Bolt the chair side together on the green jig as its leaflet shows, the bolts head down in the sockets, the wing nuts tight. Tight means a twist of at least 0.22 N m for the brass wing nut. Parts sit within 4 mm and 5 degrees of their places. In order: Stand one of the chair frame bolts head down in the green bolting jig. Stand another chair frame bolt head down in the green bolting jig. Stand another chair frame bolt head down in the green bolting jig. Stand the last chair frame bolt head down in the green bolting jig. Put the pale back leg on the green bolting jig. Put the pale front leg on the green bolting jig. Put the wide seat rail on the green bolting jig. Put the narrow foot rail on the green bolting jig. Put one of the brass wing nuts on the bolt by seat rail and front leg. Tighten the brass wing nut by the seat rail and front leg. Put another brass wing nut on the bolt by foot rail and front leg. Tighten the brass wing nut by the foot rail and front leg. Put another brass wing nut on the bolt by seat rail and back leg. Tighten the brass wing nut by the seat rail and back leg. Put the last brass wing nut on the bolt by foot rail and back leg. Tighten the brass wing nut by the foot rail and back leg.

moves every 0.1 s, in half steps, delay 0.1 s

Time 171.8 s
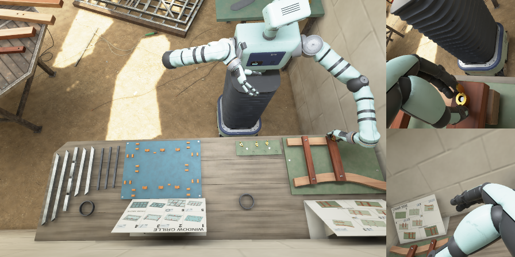C569 R554701372591535478476501403081t513490603i518589604m503590605e455719423 L680801341510599493578488439020t512477604i520445606m505444605e693747398

L504470499498390499500e554474560
L506472500497388501500t501500501i500499500e552466564
L504482501499386502500
L504490501499386502500
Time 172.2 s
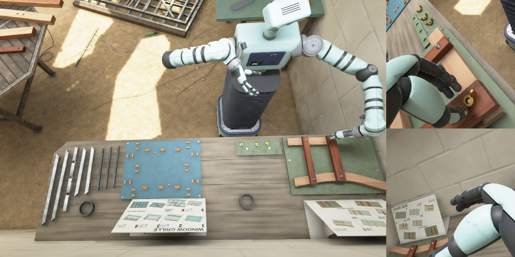C569 R554701373591535478477501403081t513490603i518589604m503590605e455719423 L681796341513599503598486517019t512477604i520445606m505444605e704741410

L504496501497388501500
L504496501497388501500
L503496503497386501500
L503496505498386499500
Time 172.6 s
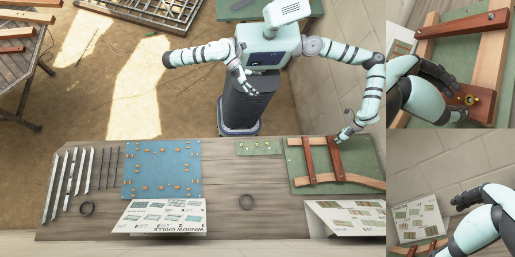C569 R554701372591535478477501403081t513490603i518589604m503590605e455719422 L682796341507599512550486585020t513477605i520444606m505444605e710734422

L500496506498388499500
L501496504498388499500
L501494504498386499500
L499494504498386499500
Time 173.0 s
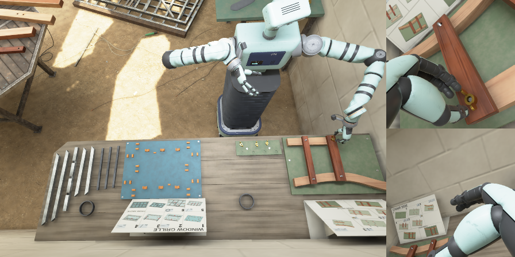C569 R554701373591535478477501403081t513490603i518589604m503590605e455719422 L682796342495599513468486594020t513477605i520444606m505444605e710730423

L499496504499388497500
L498500506499396497500e467500442
L499518504499434497500
L499534502499484496500
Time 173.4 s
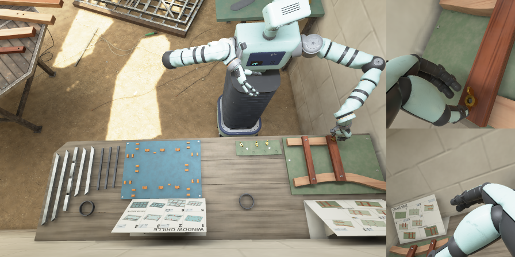C569 R554701372591535478476501403081t513490603i518589604m503590605e455719422 L681796342487599505411487544020t513477605i520444606m505444605e705730413

L499526502501544498500
L500506500500590500500
L502498501500610500500
L500496500500614500500
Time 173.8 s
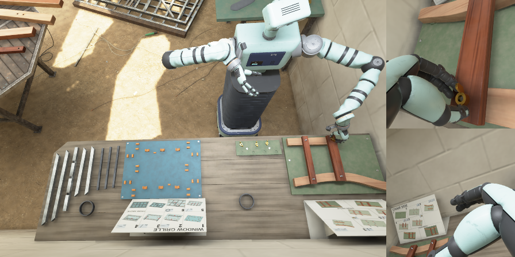C569 R554701372591535478477501403081t513490603i518589604m503590605e455719422 L681801342492599510436487575020t513477605i520444606m505444605e707733416

L499496497499614502500
L499496497499614502500t499500499i499502499
L499496497497612501500
L499494497497610501500
